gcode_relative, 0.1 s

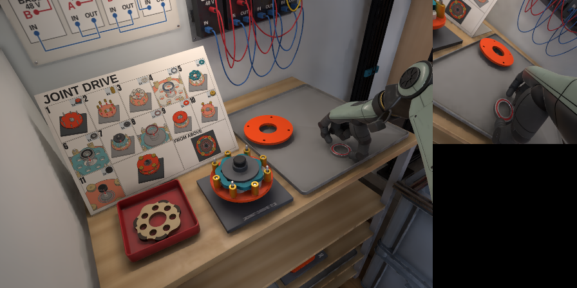R 509 -238 17, 3 0 -100, 100 1 3, 35, tips 20 19 135, 21 93 136, 8 52 90, -13 48 79. Base. Camera 155 265 504, 72 -31 -62, -48 -87 -11

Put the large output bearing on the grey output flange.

G91 G1 X0.4 Y0.2 Z-2.3 A0.0 B0.0 C0.0 S33.1
M100 (thumb) 1.6 1.8 -3.2
M100 (index) 0.0 -1.0 -3.0
